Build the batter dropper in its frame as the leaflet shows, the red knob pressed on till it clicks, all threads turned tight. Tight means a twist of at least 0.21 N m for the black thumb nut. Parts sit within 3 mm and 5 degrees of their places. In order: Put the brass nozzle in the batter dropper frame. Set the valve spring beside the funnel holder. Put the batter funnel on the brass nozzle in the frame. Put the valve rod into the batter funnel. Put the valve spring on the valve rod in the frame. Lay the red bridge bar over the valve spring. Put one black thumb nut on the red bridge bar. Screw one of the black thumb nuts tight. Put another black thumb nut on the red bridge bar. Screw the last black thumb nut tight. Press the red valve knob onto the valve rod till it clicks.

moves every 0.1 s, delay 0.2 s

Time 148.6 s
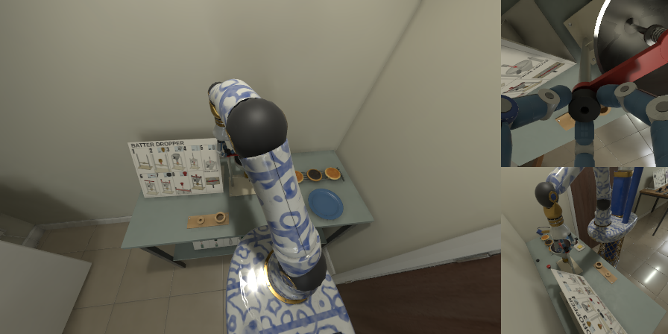C551 R474629376500600500553500415026t500479645i518511646m482510646e500542303

Rm493504500
Ri504502501
R500500500500498500500m499501501
R500500500500485500500
R500500500500471500500
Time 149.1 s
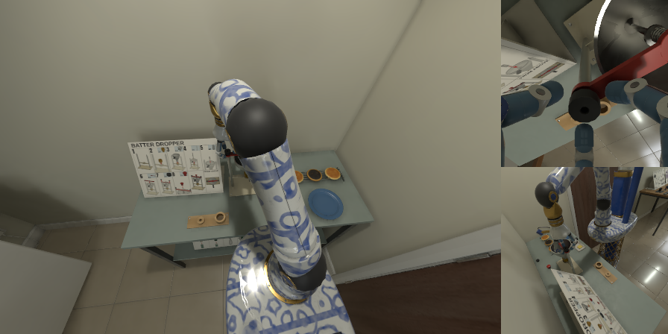C551 R474629376500600500553500415042t500471646i525515646m474514646e500542303

R500499500501458500500
R500499500501449500500
R501500500501445500500
R500500500500445500500
R500499500500445500500
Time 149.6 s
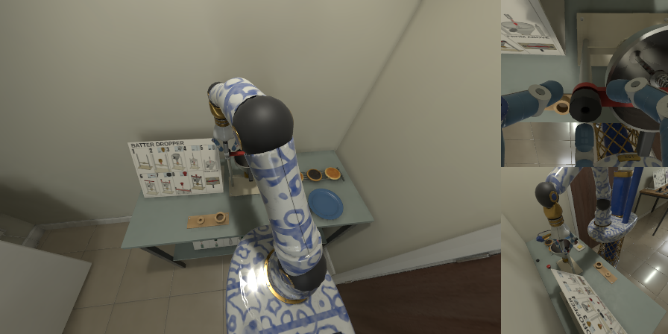C551 R474629377500600500595500469043t500471646i526515647m474515647e503542305

R500499500501446500500
R500500500501445500500
R500500500500445500500
R500500500500446500500
R500500500500445501500
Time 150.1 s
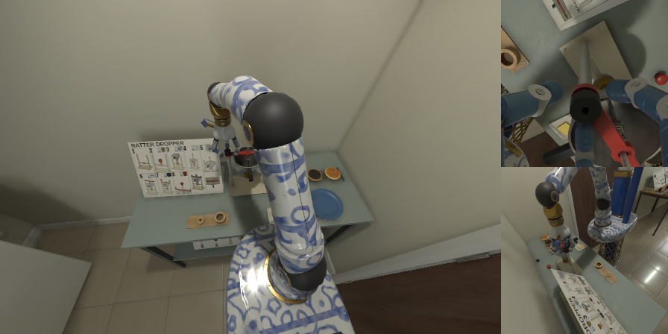C551 R474629376500600500575499566043t500471646i526515647m474515647e507541307

R500499500501444501500
R500500501501444500500
R501500500501445500500
R500500500500445500500
R500499500500445500500
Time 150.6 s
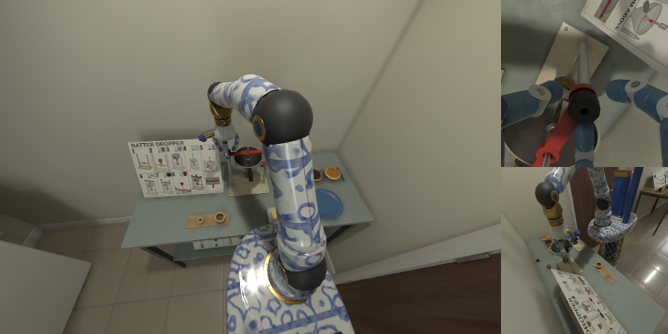C551 R474629377500600500482500598043t500471646i526515647m474515647e511541309

R500500500501445500500
R501500500501445500500
R500500500501445500500
R500500500500445500500
R500500500500445500500
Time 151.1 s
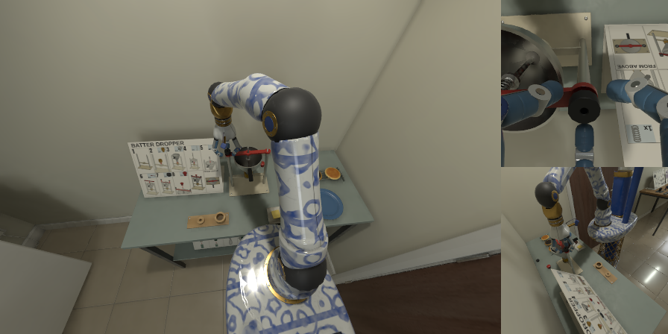C551 R474629377500600500406500535043t500471646i526515647m474515647e515542311

R500500500501445500500
R500500500501445500500e511503506
R500499500501445500500
R500499500501447500500
R500500499500453500500
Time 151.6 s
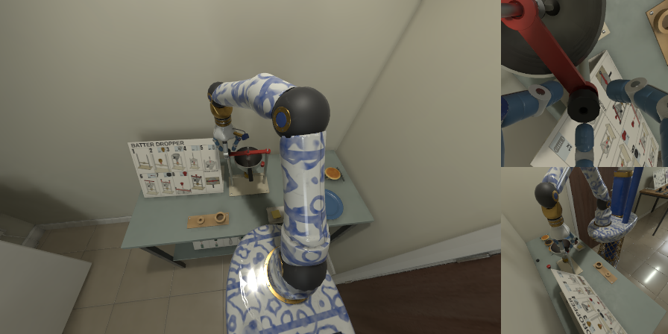C551 R474629377500600500422500437043t500471646i526515647m474515647e520543314

R500500500500462500500
R500500500500479500500
hold
R500500500500499500500
hold
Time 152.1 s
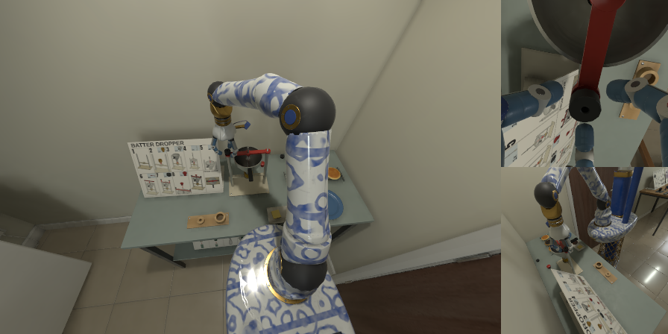C551 R474629377500600500477500403043t500471646i526515647m474515647e523544316

hold
Rt500502501i497499500m503498500
Rt500507501i492496500m508496500
Rt500511500i490494500m510494500
Rt500509497i489493496m511493496
Rt500502500i499499500m502499500
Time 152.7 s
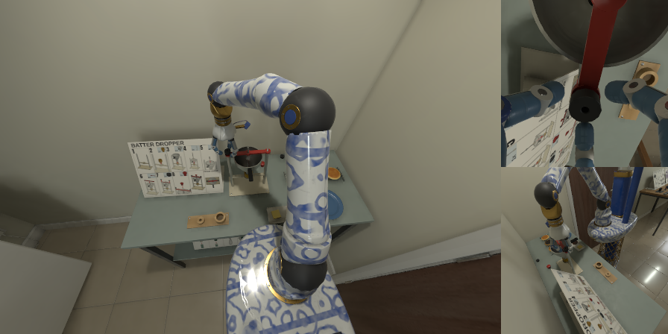C551 R474629377500600500477500403037t500473647i523514647m477513647e523544317

Rt500506498i492495497m508496497
Rt500519491i477487486m523487486
Rt500529482i464480472m535480472
R500499499500502500500t500529481i464479470m535480470
R501499499500511500500t500523487i470483479m528483479
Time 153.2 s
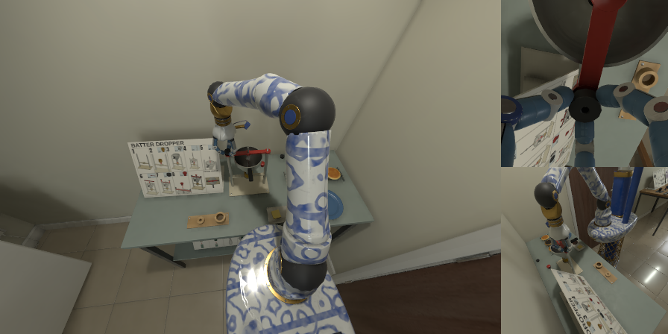C551 R474629377500600500477500403022t500481646i517510646m484509646e523544317

R500499499500523500500t500520489i473485482m526485482
R500499499500538500500t500522488i471483480m528484480
R500499500500549500500t500525485i468481476m532482476
R500499500499553500500t500529482i465480471m535481471
R500499499499554500500t500530481i464479469m536480469
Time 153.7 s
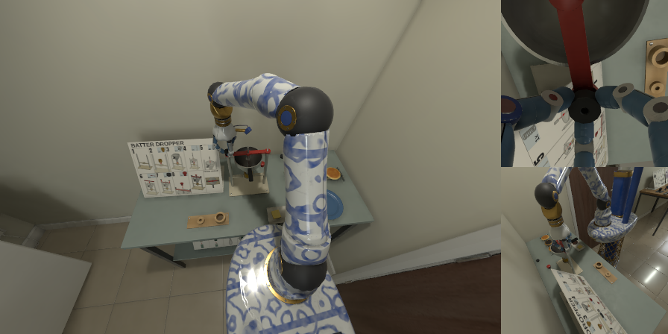C551 R474629377500600500438500421021t500482645i516510646m484509646e522544315

R500499499499554500500i464479470m536480470
R500499499499554500500t500529482
R500499499499554500500
R500499499499554500500
R499499499499554500500
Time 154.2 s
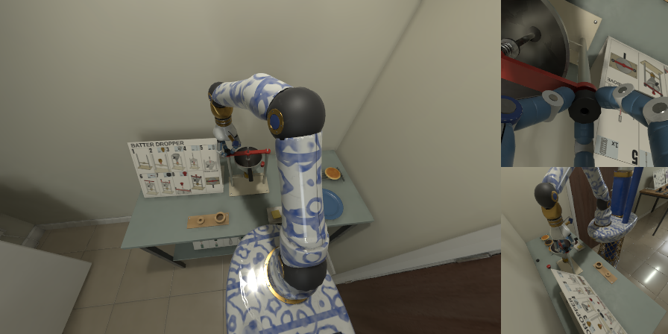C551 R474629377500600500401500510020t500482645i516510646m484509646e517542312

R499499499499554499500i465479471
R500499499499554499500
R500499499500554500500
R499499499500555500500t500528482i466479471m536481471
R499499500499554500500
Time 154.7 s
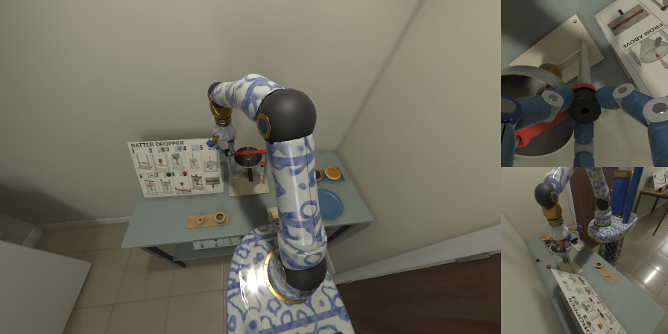C551 R474629377500600500456500590020t500482645i516510646m484509646e513542310

R499499500499553500500
R499499500500554500500
R499499500500554500500t500529482i465479470m536480470
R499499500500554500500
R499499500500554500500
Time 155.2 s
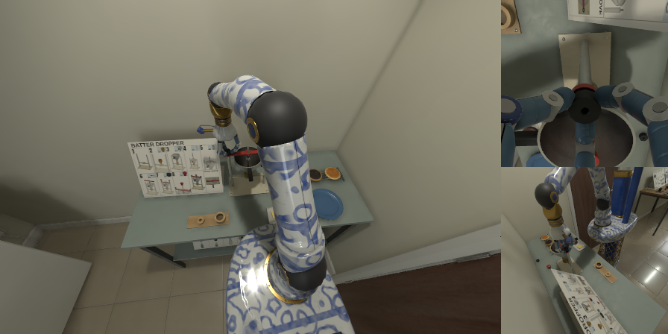C551 R474629377500600500553500585020t500482645i517509646m485510646e508542308

R500499500500553500500i462482470m533476470
R500498500500543501500i460487471m531473471
R500498502500531500500t500527483i459490471m526471473
R500498502500518500500t500526484i458493472m522469475
Rt501525485i459494474m520468476
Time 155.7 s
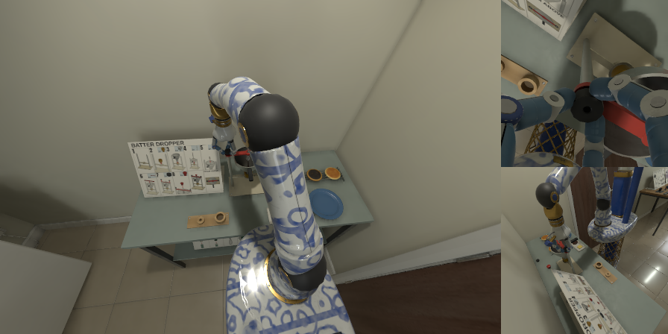C551 R474629376500600500599500512021t500483645i521501645m493516644e505542306

Rt501524486i459496475m519468477
Rt501524486m519468477
R500498502501502500500t501524486i459497475m518467477
R500498502500511500500t501524486i459497475m519467477
R500499501500519500500t501524486i459497475m519466476
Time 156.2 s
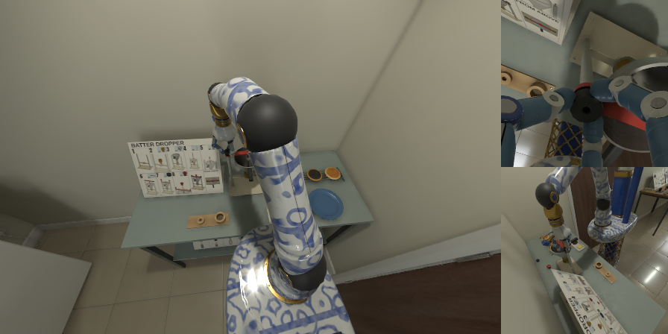C551 R474629376500600500600500501021t500483645i520503646m491515645e504542305

R501499501500515500500t501524485m520466475
R501498501500507500500t501525486i459497475m520465475
Rt501525485i459498474
Rt502525485i458498474m521464474
Rt501520489i466496480m518471480
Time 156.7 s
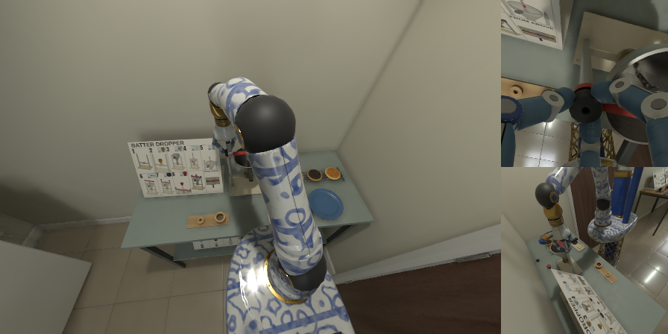C551 R474629376500600500598500482020t500482645i519504646m489513645e503542305

Rt500507497i489497496m508492496
R500499500t500499500i501498500m501501500
Ri502499500m500501500
Rt500499499i501500499m499500499
Rt500499499i501501499m498500499
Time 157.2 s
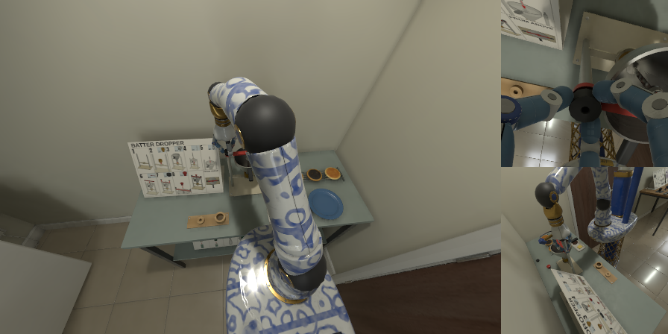C551 R474629376500600500598500482024t500480646i520505646m487515646e503542305

Rt500495500i504504500m493502500
Rt500489501i507508501m487503501
Rt500491501i505508501m489501501
hold
R500498500i501503500
R500491500m499499500
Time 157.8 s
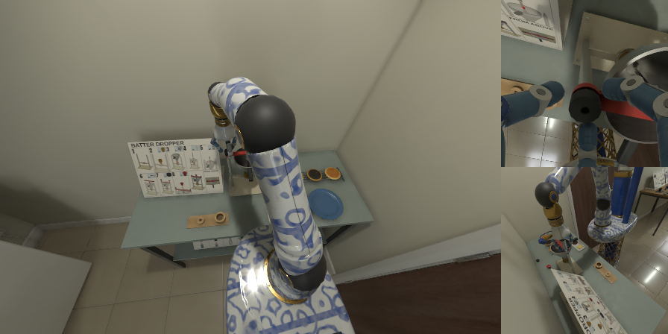C551 R474629376500600500598500481043t500470646i526512647m476517647e503542305

R501483501500499500500i500501500
R507476505500495500500
R516473511500491500500
R528477521500483500500
R537485529501477500500
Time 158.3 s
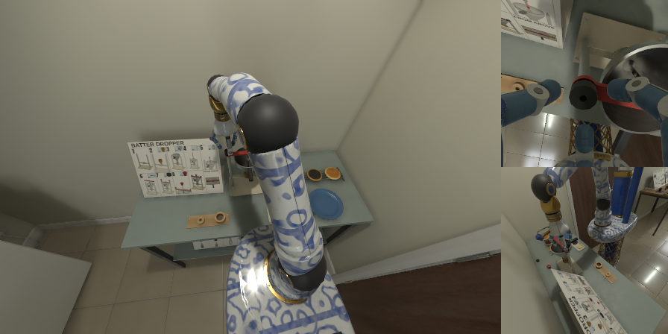C551 R475622377500600500599500484046t500469646i527515647m473516647e505541304

R541500532501474499500
R543513532502473499500
R541525530503473500500
R539530528503474500500
R537533527504475499500
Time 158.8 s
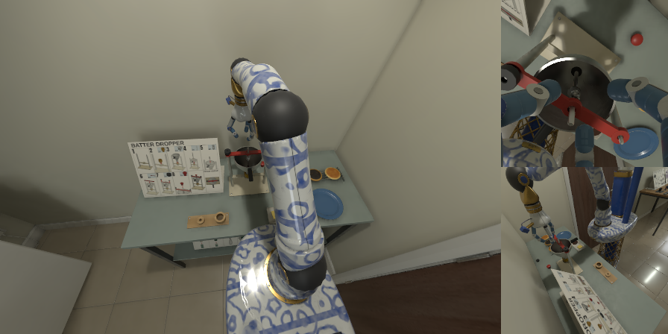C551 R494618392500600501597500525046t500469646i527515647m473516647e511544313

R535535526505477499500
R535538524506477499500
R535539522506476498500
R533540521506477498500
R532542520504477498500
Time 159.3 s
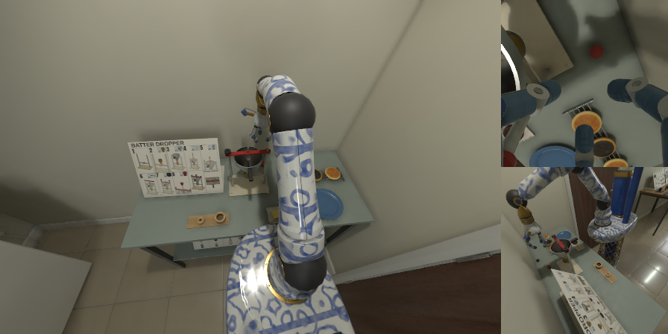C551 R514637406499600507575497566046t500469646i527515647m473515647e519551324

R531543520503477498500
R530543521503477497500
R530543521502478497500
R531543521501478497500
R530543520501479497500
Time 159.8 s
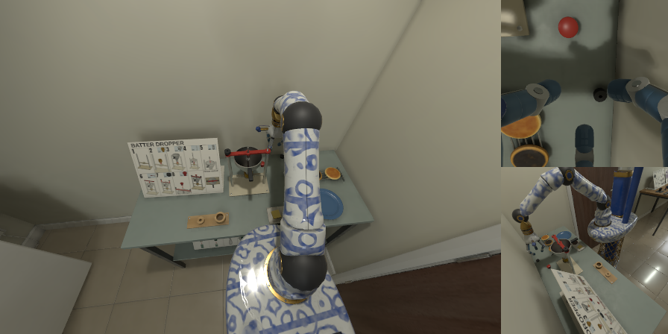C551 R531659417499599511540490591046t500469646i527515647m473515647e529563336

R528541519502480498500
R522535516502483498500
R518528512502487498500
R512521509501491498500
R508517506501493499500
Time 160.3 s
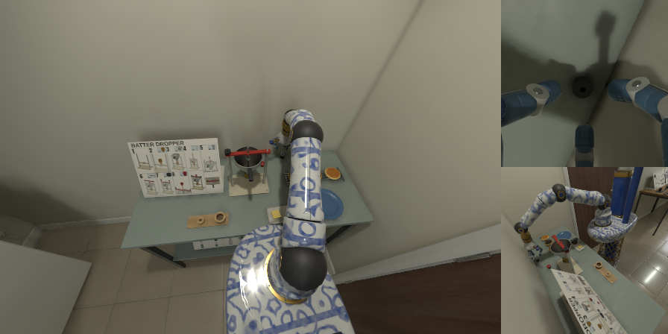C551 R546681428498599511503489599046t500469646i527515647m473515647e540585347

R504510503
hold
hold
hold
R498504501
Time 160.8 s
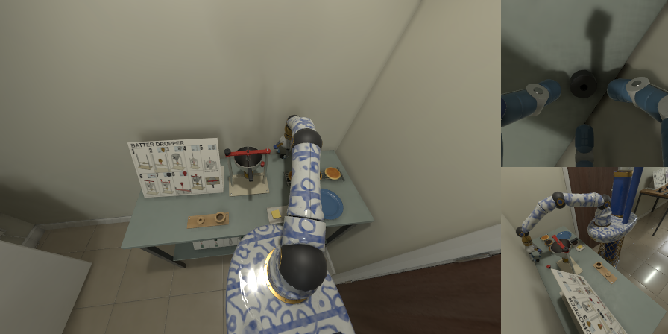C551 R551689430499599512492488599046t500469646i527515647m473515647e542593349

R497509500
R498513500
R499514500
R499513500
R499510500
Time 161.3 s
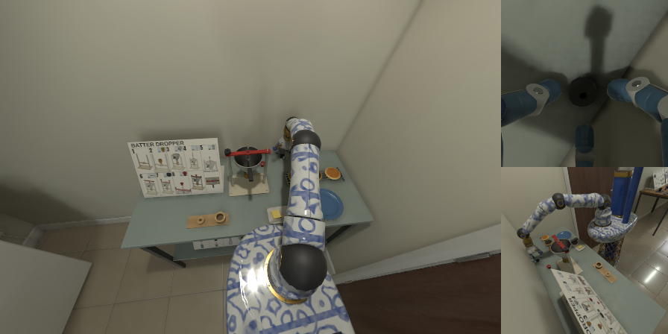C551 R550692431499599512493488599046t500469646i527515647m473515647e542595350

R500505500
hold
hold
Rt500505501i495497500m505497500
Rt500510501i490495500m510494500
Rt500511500i489494500m511494500
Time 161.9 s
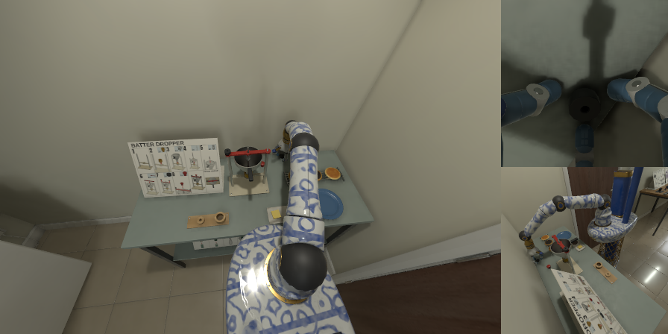C551 R550696431499599512493488599046t500469646i527515647m473515647e542598351

Rt500505499i494497498m506496498
Rt500515493i481489490m519489490
Rt500525486i470483479m529483479
Rt500529482i466480473m534481473
hold
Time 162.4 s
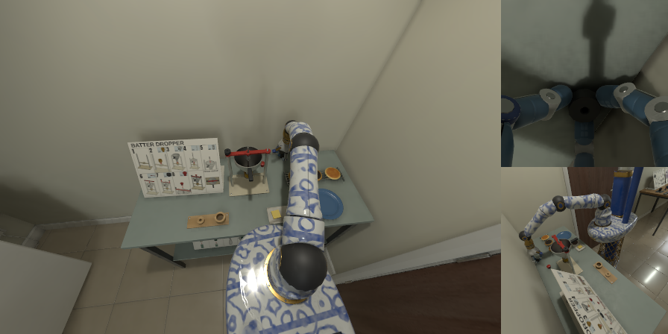C551 R550696431499599512493488599022t500480646i517510646m484509646e542598351

R500495500t500528483
R499488499500499500500
R497478496500493499500
R494468490500483498500
R491461485500474497500e505460486
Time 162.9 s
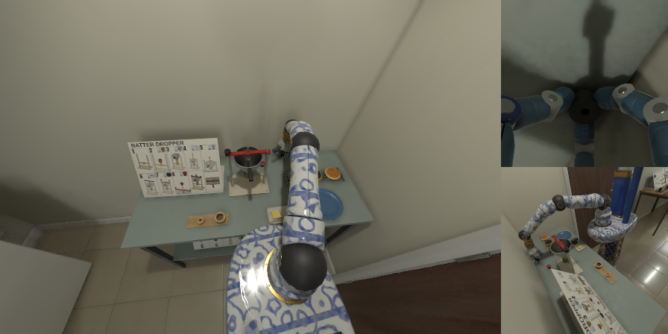C551 R549694430499599512492488599020t500482645i515509645m485509645e542596350

R489455481500468496500t500529482i466479471m535480471
R488451480501465495500t500530481i464478469m536479469
R487451479500464495500
R487451478499463495500
R487451479498463496500
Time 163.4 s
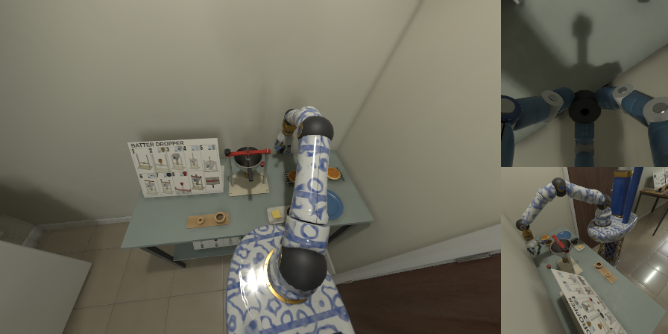C551 R545673423499599513447488584020t500482645i516509645m485509645e543574342

R487452479495463497500
R487454480490463497500
R487454481488463498500
R487453480490461499500
R486453477493460501500
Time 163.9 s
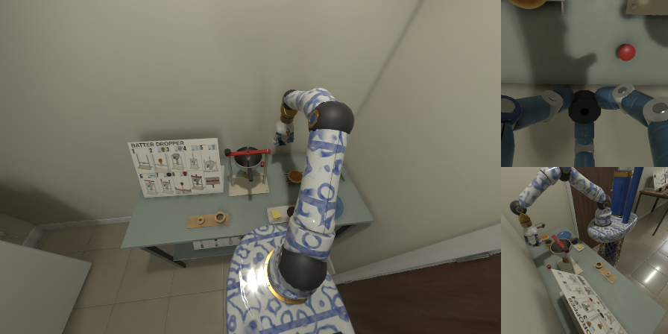C551 R538648411499600505405497532020t500482645i515509645m485509645e544559331

R486454476495458502500
R485456476496456503500
R485460475496456503500
R485467476496458503500
R485476478497460504500
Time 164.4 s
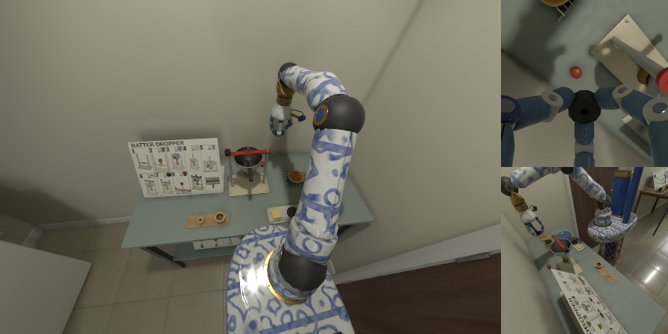C551 R530623399500600493409497458020t500482645i515509645m485509645e543552324

R487486480498463504500
R489495482499467504500
R490503483499470504500
R489512484499470504500
R491516486500475503500
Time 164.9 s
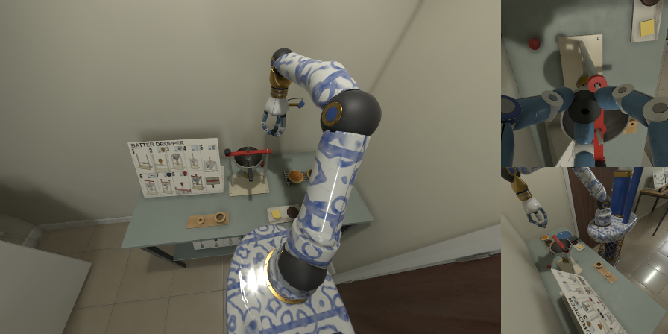C551 R523612387501599489459490409020t500482645i515509645m485509645e543546316

R494516491500483502500
R496512495500491502500
R499506498
hold
R500500500500500500500
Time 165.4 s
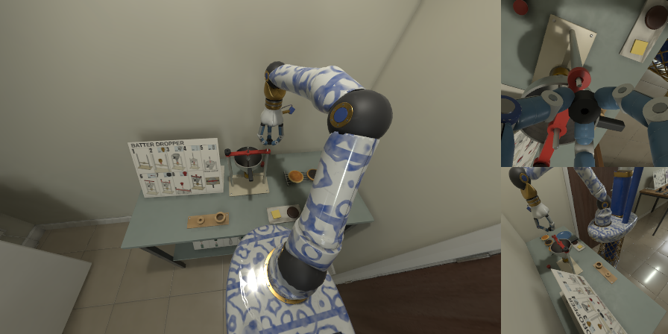C551 R518620381500599488498488401020t500482645i515509645m485509645e545544313

hold
R499504500502500500500
R499511499505500499500e503497494
R498514499506500499500
R499512500
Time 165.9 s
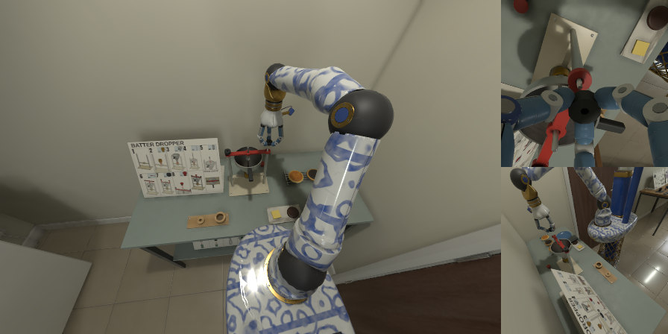C551 R518621381500599489498489401020t500482645i515509645m485509645e545544313

R499508500i465477469m537480469
R499505499
R499504499
R500505500
R500505501
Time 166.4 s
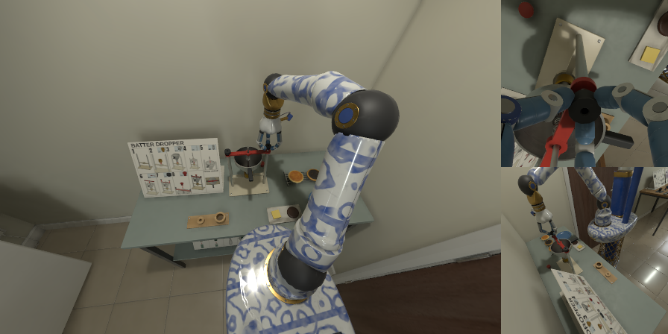C551 R518627381501600494499494400020t500482645i516508645m485509645e546543312

R500504500t500531480i463479469m534478470
R501503500
hold
hold
R501501500500515500500
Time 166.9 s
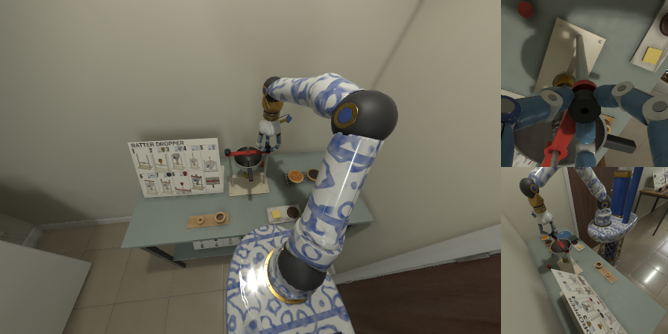C551 R518629381501600494499494400020t500482645i517508645m486509645e546544312

R501501500500530500500
R501501500499538500500
R501501500499542501500
R501501500499545501500
R501501500499547500500i463480469
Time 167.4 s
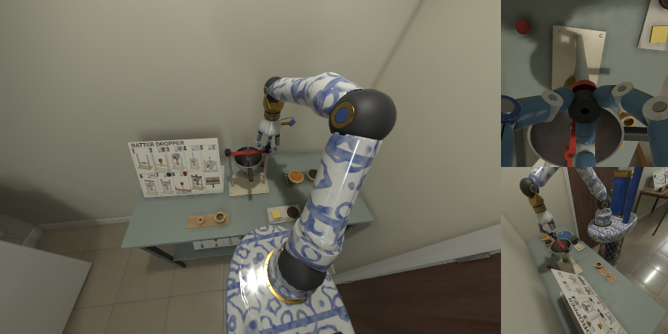C551 R518629381499600494464494407020t500482645i517508645m486509645e544543312

R501501500499546500500
R501501500500546500500
R501501500500547500500
R500501500499547500500
R500500500499547500500
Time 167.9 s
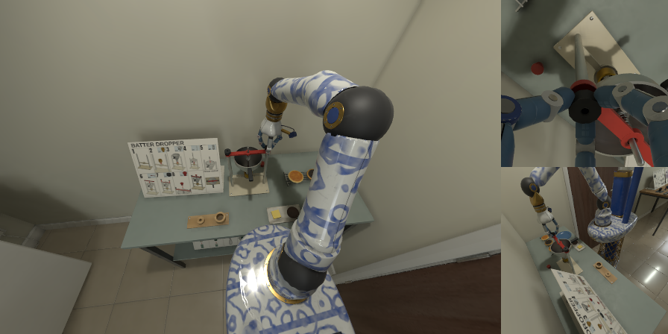C551 R518629381495600497406494466020t500482645i516509645m486509645e540540308

R500500500499546501500
R500500500500546501500
R500500500499546500500i463480469m534477470
R499500500499547500500
R499500500500545500500
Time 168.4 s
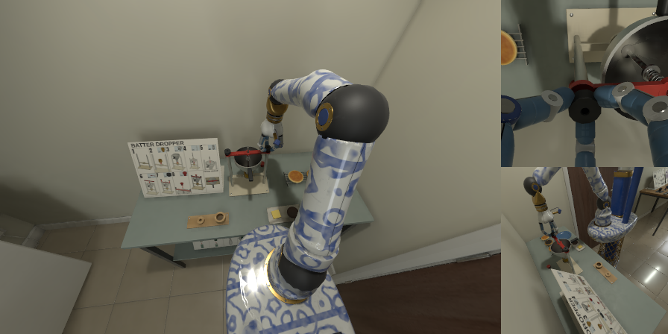C551 R518629381494600502413494549020t500482645i516508645m486509645e535538305

R499500500500545500500
R499500500499546500500
R499500500499546500500
R499500500500546500500
R499500500500546500500
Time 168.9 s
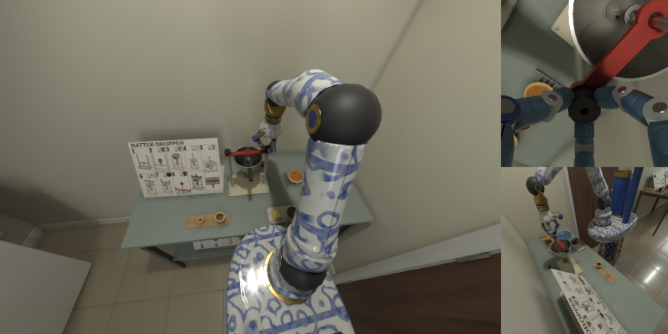C551 R518629381498600505481495598020t500482645i516509645m485508645e531537303

R499500501500546501500
R499500501500546501500
R499500501499546500500
R499500501499546500500e497502504
R499500501500546500500
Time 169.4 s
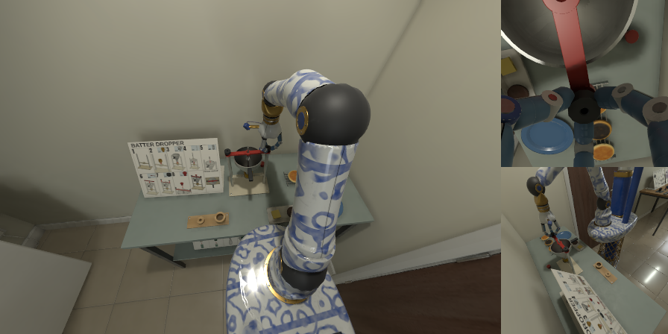C551 R518629381503600505562494578020t500482645i516509645m485508645e527537303

R499500501500546500500
R499500501500546500500
R499500501500546500500
R499500501500546501500
R499500501500546501500
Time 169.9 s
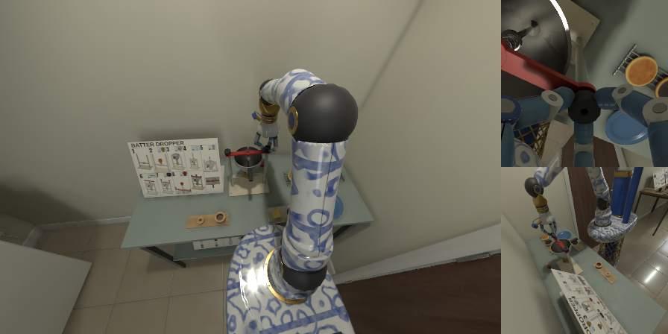C551 R518629381506600501600494504020t500482645i515509645m484508645e524538305

R500500501499546500500
R500500501499545500500
R500500501500543500500
R500499501500540500500i464478469m536479468
R500499501500534500500
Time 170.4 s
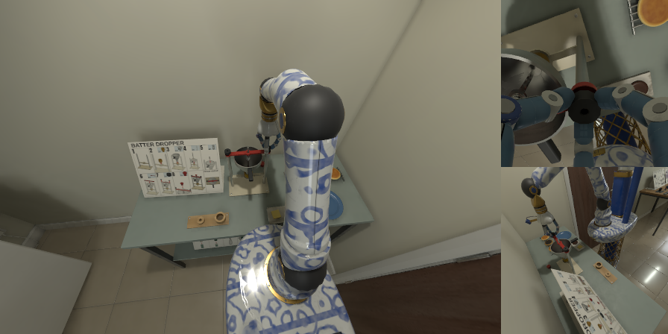C551 R518629381505600496568494427020t500482645i515510645m484508645e521539307

R500499501500521500500
hold
hold
hold
Rt500517492i479488488m520487488
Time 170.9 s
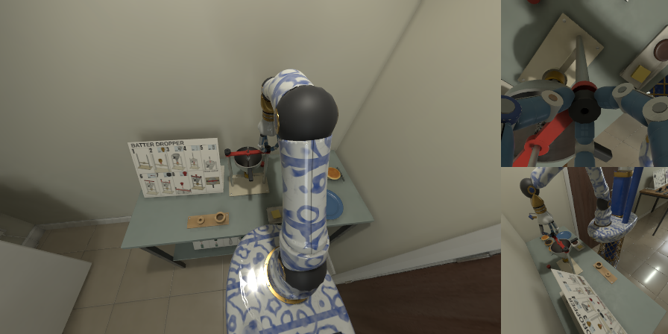C551 R518629381503600494525494403020t500482645i516509645m485509645e519540308

Rt500501500i499500500m501500500
R500500501t500499500i501500500m499500500
Rt500499499i501500499m499500499
Rt500498499i501500499m499500499
Rt500498500i501500500m499500500
Rt500492501i507504500m492504500
Ri509505500m490505500
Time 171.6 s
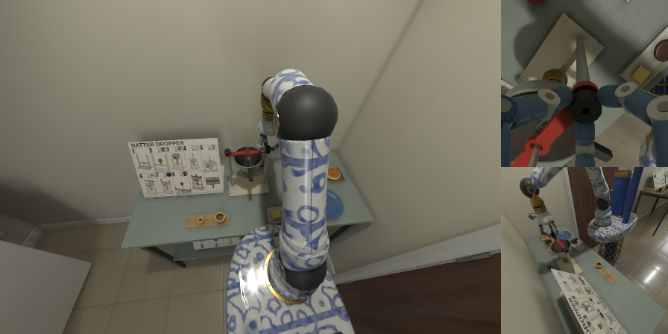C551 R518629381503600495526494404026t500479645i518511646m482511646e519540308

Rt500494501i506504501m493504501
Ri502501501
R500499500500492501500m500500501
R500499500500478501500
R500500500500464502500
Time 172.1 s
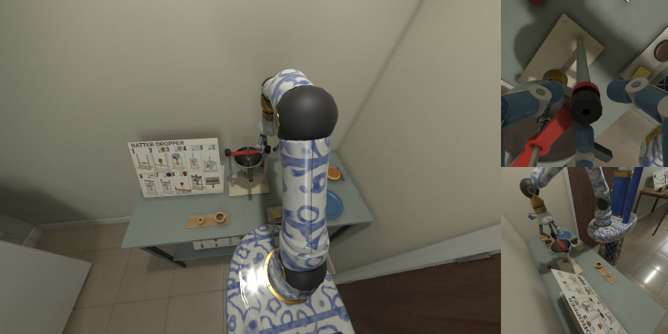C551 R518629381503600495526494404044t500471646i526515646m474515647e519540308

R500500500500453503500
R500500500500447503500
R500500499500446502500
R500499499500445502500
R500499500500445503500e511499500
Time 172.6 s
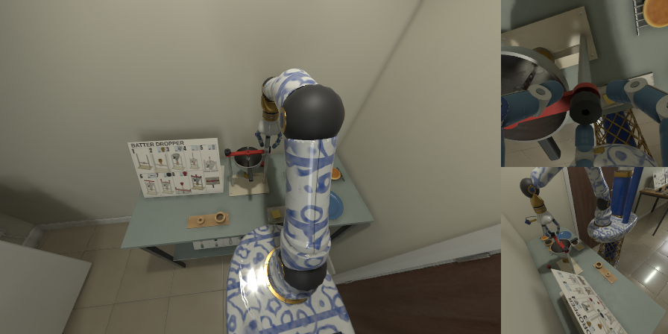C551 R518629381502600495582496443043t500471646i526515647m474515647e522539308

R500500500500445503500
R501500500500445502500
R500499500500445502500
R500499500500445502500
R500500500500444502500
